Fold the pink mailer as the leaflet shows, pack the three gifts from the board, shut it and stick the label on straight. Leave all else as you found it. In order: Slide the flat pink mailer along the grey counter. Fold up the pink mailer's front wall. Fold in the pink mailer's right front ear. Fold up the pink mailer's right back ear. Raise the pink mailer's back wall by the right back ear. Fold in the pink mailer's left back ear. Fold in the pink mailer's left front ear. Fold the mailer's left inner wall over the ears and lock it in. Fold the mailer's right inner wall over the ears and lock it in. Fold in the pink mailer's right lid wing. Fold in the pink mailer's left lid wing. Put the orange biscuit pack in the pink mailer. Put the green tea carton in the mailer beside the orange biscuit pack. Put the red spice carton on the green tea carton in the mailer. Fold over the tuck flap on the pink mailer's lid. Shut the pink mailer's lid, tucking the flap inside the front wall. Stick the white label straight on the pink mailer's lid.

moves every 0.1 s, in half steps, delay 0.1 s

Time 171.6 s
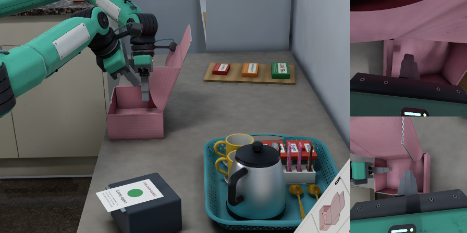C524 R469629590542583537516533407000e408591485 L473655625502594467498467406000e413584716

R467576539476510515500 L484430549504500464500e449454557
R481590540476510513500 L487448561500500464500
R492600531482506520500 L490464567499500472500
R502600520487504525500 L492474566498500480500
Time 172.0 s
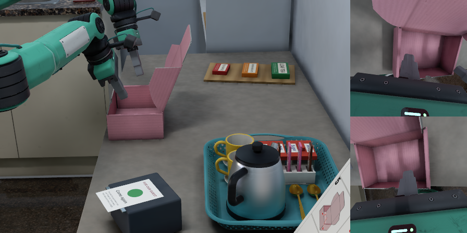C524 R462643597534592521506520402000e414591496 L470639635527591469490471405000e402574729

R505586509492502519500 L502486555495500491500
R502568502497500510500 L509494543492502503500
R500550500 L516496536486502513500
R498536498 L522494533484502518500
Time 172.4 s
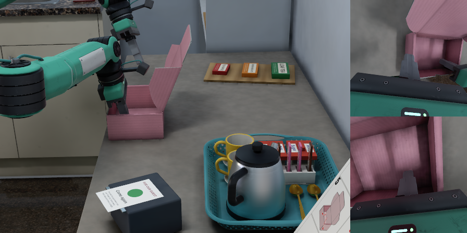C524 R463662600521597513502513401000e419600505 L471636648534587465487468406000e393577739

R498526500500500500500 L529496526479504524500e513524495
R498526500 L532496518479504528500
R498528500 L535498510480504530500
L536500504480504532500
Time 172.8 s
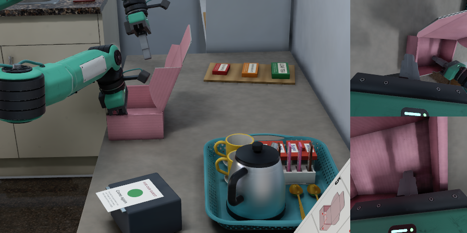C524 R463666600522597514502513401000e419602505 L477635654518586452492452412000e394582739

L534500502480504534500
L528496499484504530500
L516496498490502519500
R498528500
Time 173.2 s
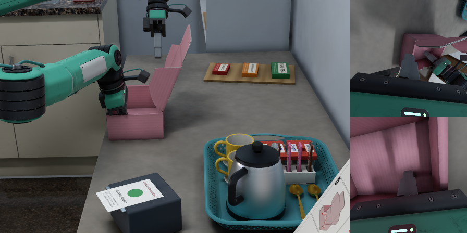C524 R463666600521597513502513401000e419602505 L484634655495580440502440420000e403588731

hold
R498528500
hold
hold
L536514498489498505500
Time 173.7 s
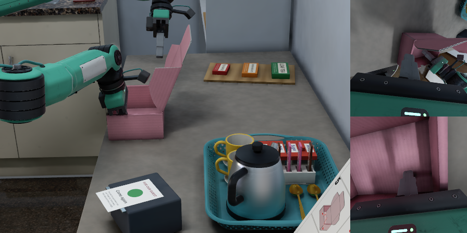C524 R463666600521597514502513401000e419602505 L484634655493578438504438421000e404589730

L569528494479496508500e549540443
L563530477483498506500
L535514462492498503500
L496498461
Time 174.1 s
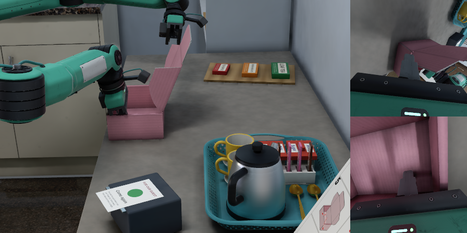C524 R463666600521597513502513401000e419602505 L495639653491571430508431428000e411595722

L467488468500500498500
L447476474505500493500
L437474471508500487500e467468544
L447478456513500477500e472460531
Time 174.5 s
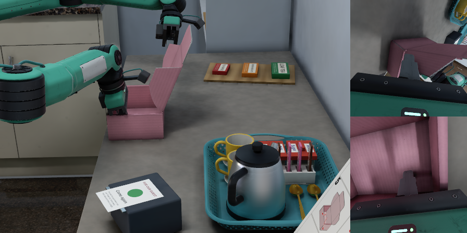C524 R463666600521597513502513401000e419602505 L489636646492571430507431428000e409593725

L464484448515500472500e484460512
L484490448516500470500
L497496457514500469500
L504500466514498467500
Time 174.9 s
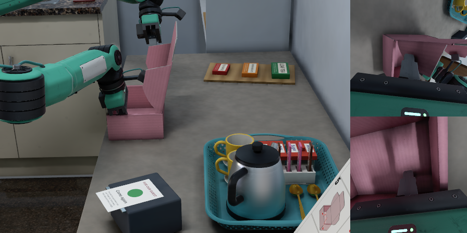C524 R463666600521597514502513401000e419602505 L481633636508579439494439421000e404585729

L507502471514498467500
L509502475514496469500
L511504477516494470500e504460480
L515506478519492472500
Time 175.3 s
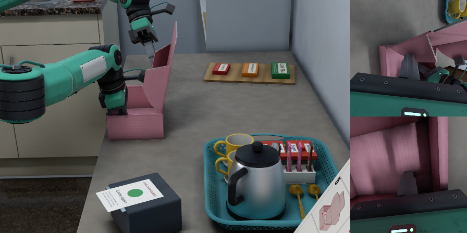C524 R463666600521597513502513401000e419602505 L482633630529580448483451415000e404579728

L519508478521490474500
L522510480521488474500
L526510485519488474500
L531512492512492483500
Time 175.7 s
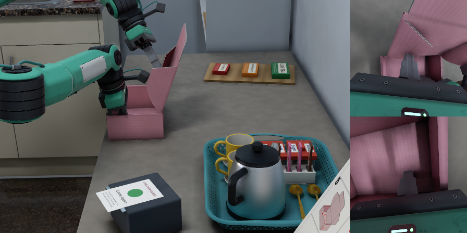C524 R463666600521597514502513401000e419602505 L486635625548579462480468407000e406569720

L531512495507496495500e518498470
L520510500
L502502500500500500500
L471490509495502506500
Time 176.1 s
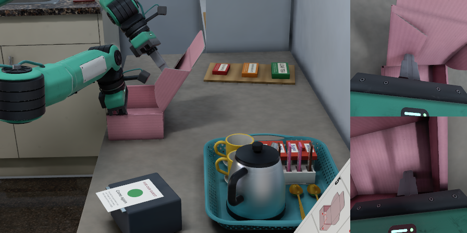C524 R463666600521597514502514401000e419602505 L491637624556577469482475405000e409567714

R498520500 L444478518493504509500
R496484498496500500500 L432472530492506515500
R494438495494500497500e500458502 L431472536492506519500e458494554
R487400490495500493500e496438496 L428468534495504524500
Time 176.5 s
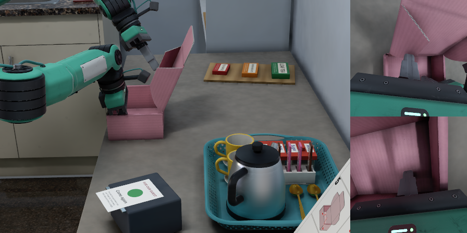C524 R462665599521597512502512401000e419601506 L481633628550579465481470406000e403566723

R476394481493502493510e491436489 L426466534499500526510
R472414467493502495506 L445482554503490523507
R476436449492504497505 L471500581508482517511
R483458424494510501500 L485508595512476516500e468498531
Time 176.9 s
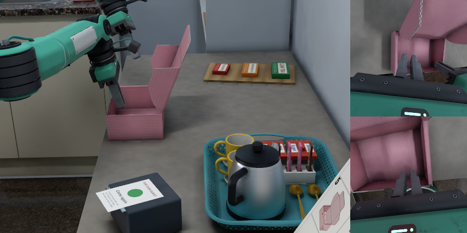C524 R458645595525596507502507400003e417588502 L468628637536586464488466407004e394565733

R487472400496516504519 L489510593513472514508e471492523
R488476394497520506500 L493506580511470511500
R489474402499522506519 L494504572511468509506
R489466418503524506500 L496504568509468509500
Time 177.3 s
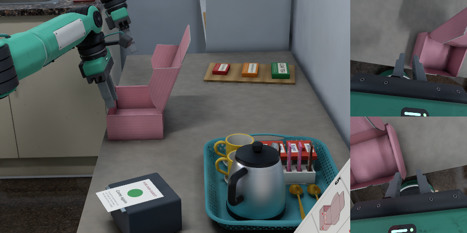C524 R456637576524597501491504400033e408584488 L466630657533592479511474404017e386564739

R486458432505526507524 L496506566509470509505
R485450442507530509500 L499506564509470509500
R486444450511532511528 L499504564507468509506e495514509
R486440460513532512500 L499504562507468509500e497516510
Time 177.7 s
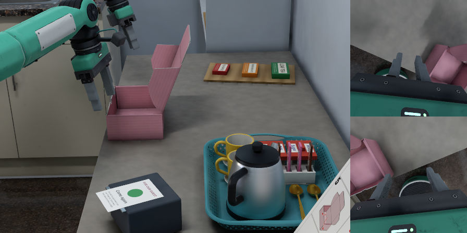C524 R453629560519598501471507405076e400582477 L466631672530595492535482408028e383564742

R485442470511532509500 L499504560507468509505e498506504
R490464485507520505500 L499504558507468507500
L500504556507468507505
L504502555505466507500
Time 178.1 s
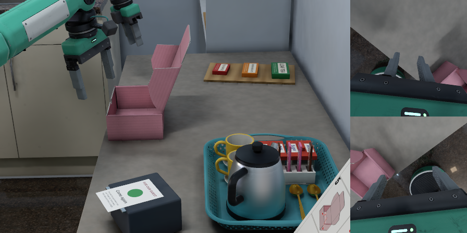C524 R451618554513599506451512414100e394579472 L466632686524597504557489419039e381566744

L504502553505466507506e506510501
R498500498 L504502549505466507500e510518501
L505502547506466505505e512518499
L505504543506466505500e512514497
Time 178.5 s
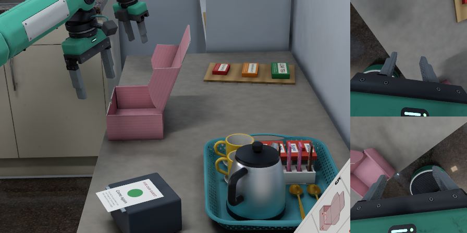C524 R451618554513599506451512414100e394579472 L467633698517598513577495436050e381568745

L507502541506466505505e515506492
L510502537504464502500e516498488
L510500533504464502504
R498498500 L512500532504464502500
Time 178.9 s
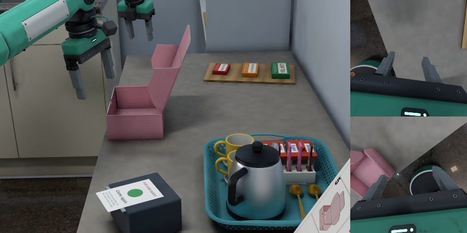C524 R451618553513599506451512414100e394579472 L469634707509598519591500458060e383570744

L515500528504464500505
L515502524504464500500
L518500520504462500504
L520498516504462498500
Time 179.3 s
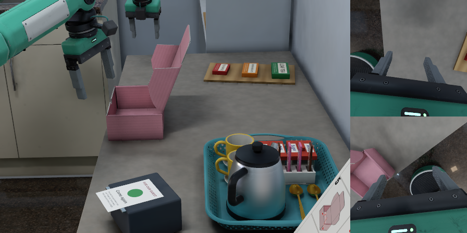C524 R451618554513599506451512414100e394579472 L473635713502597523599502485069e387570741

L521498512502464496504e527496475
L521500508502464496500
L520498504502466496500
L512498501502480498500
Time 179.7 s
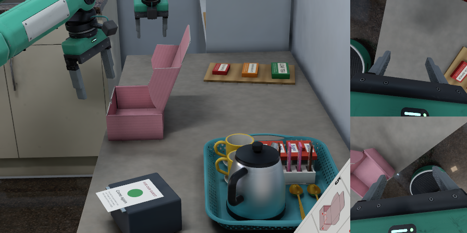C524 R451618554513599506451512414100e394579472 L478635716496597525599501514077e392569736

hold
hold
hold
hold
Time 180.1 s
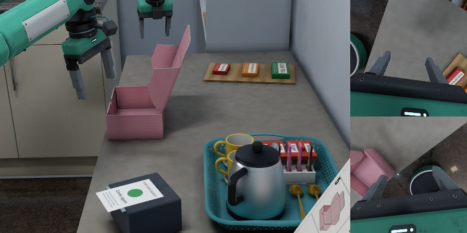C524 R451618554513599506451512414100e394579472 L480635717494597525597500523077e394569735

hold
R496498498
L496496500500498500500
hold
hold
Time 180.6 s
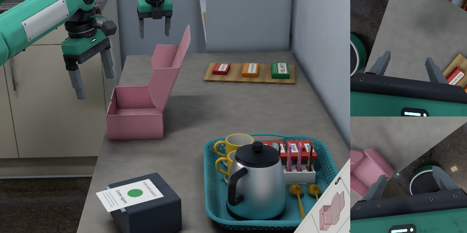C524 R450618553513599506451512414100e394579472 L479635717494597525597500523077e394569735

R498498500
hold
B501502498
B505510492
B510520483
B516530473
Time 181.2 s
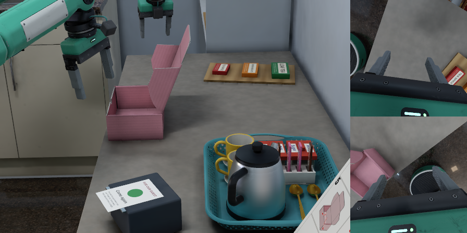C524 R450617553513599506450512414100e394579473 L481634716494597526597500522077e397569736

B521538466
B525546460
B527551455
B529554451
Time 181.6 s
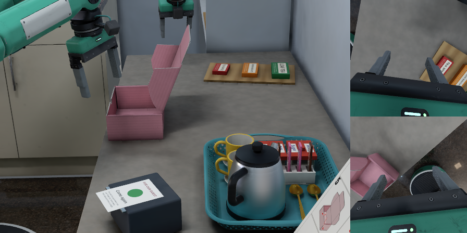C524 R454618555514599505442512420100e390579481 L501635714497597526599500513077e418569742

B531556449
B531557449
B530555451
B528551455
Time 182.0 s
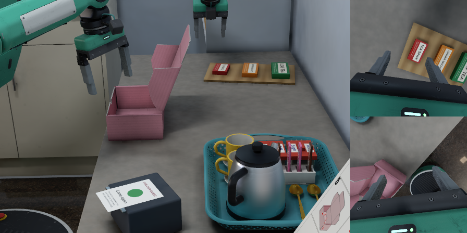C524 R459618558514599502430512429100e384579494 L530635708501597526600500497077e453569747

B524545460
B520538466
B515529473
B510519482
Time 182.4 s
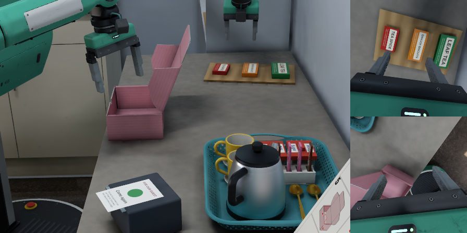C524 R464618559514599501422511439100e381579505 L553635699504597526599500485077e481569748

L494496497 B505509492
hold
hold
hold
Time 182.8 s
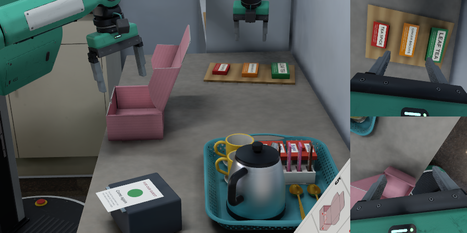C524 R465618559514599500420512441100e380579508 L558635696505597526598500482077e488569748

hold
L501534506
L503566508e514548504
L503574510500502500500
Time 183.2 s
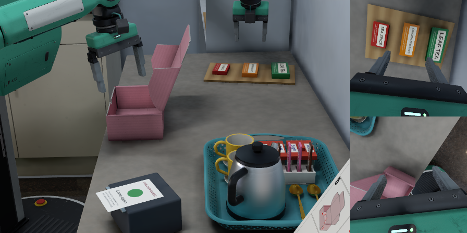C524 R465618559514599500420512441100e381579508 L558637696505597526598500482077e489571748

L503566510
L501558508
L499552508
L499546506
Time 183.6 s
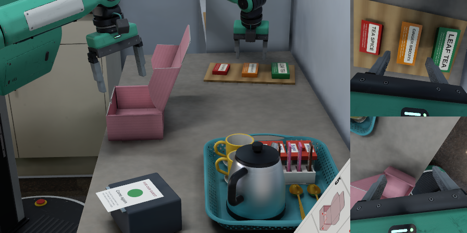C524 R465618559514599500420512441100e381579508 L559653699505597526598500481077e491580749

L499542506
L499534506
L497528506
L498514502e503504492
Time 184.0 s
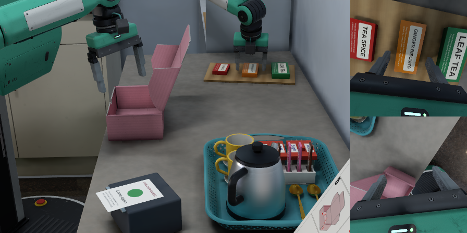C524 R465618559514599500420512441100e381579508 L560663700505597525598500481077e491584749

Le503498490
hold
L498498500500500500496
hold
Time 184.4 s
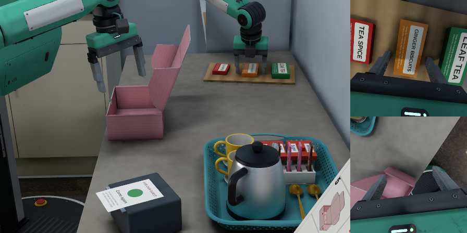C524 R465618559514599500420512441100e381579508 L560665700505597525598500481077e492584749

L498498500500500500496
hold
L498496502500500500496
hold
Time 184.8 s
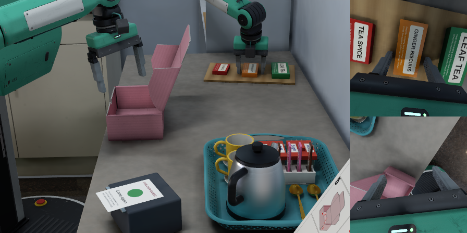C524 R465618559514599500420512441100e381579508 L560665700505597525598500481069e492584749

L498498500500500500496
hold
L498498500500500500496
hold
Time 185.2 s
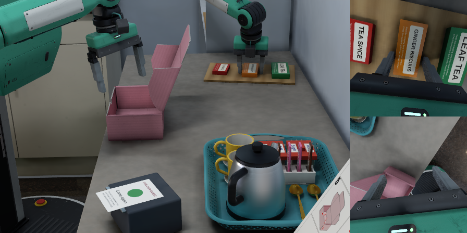C524 R465618559514599500420512441100e381579508 L560665700505597525598500481061e492584749

L498498500500500500496
hold
L498498500500500498496
hold
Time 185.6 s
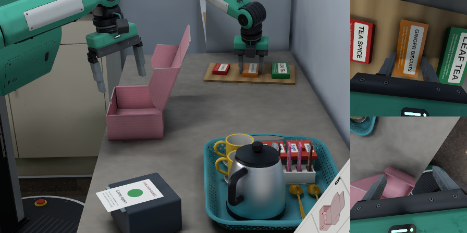C524 R465618559514599500420512441100e381579508 L560665700504597525598501481053e492584749

L496494500500500500496
L496476498
L497452494500500500496
L495428491
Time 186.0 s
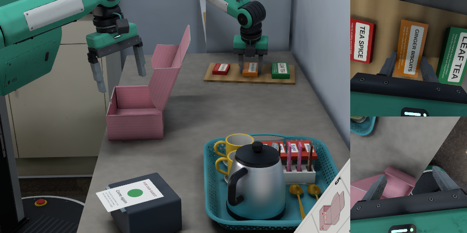C524 R465618559514599500420512441100e381579508 L560663700505597526598500481051e491584749

L495420489e497468492
L497446492
hold
hold
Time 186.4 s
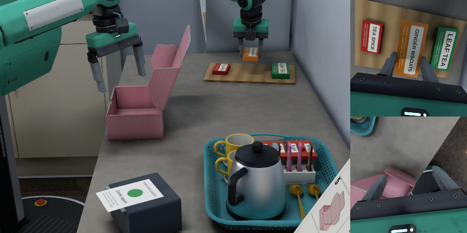C524 R465617559514599500420512441100e381579508 L559649698505597525598500481050e490578749

hold
R518498498499512506500 L457492489493514495500
R539498494498524514503 L414486476487526490500
R549496496498528516500 L401484472485530488500
